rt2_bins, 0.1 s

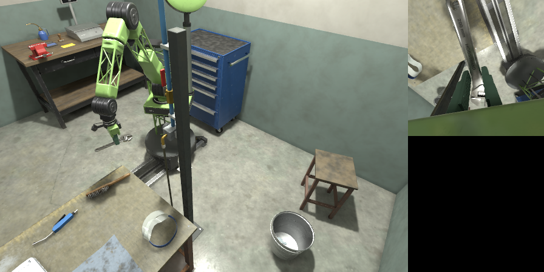R 751 -53 884, 1 0 -100, -72 -69 -1, 24. Base. Camera 1585 545 1744, -74 -10 -66, -14 99 1

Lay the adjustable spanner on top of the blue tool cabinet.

0 112 129 139 128 128 128 224 128 128 128
